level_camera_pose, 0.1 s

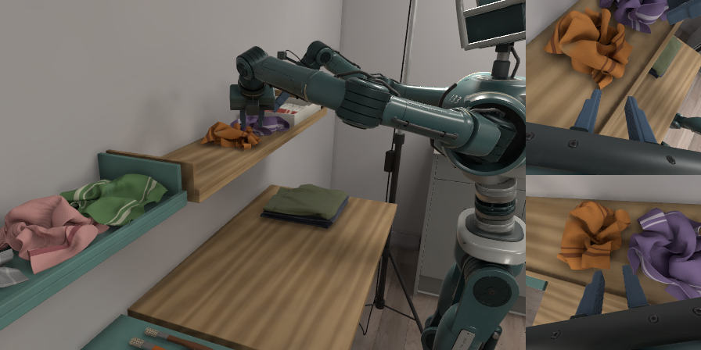R 38 253 1333, -64 77 -7, -3 7 100, 26. L -27 260 1156, -2 80 61, 100 0 4, 34. Base. Camera 1509, 0 33 94, 100 -1 0
R509563583436577493497507600026 L493565539498580561600500504034 B500500500

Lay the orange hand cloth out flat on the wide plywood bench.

R503566579437577490488502599026 L489566545504579561600500494034
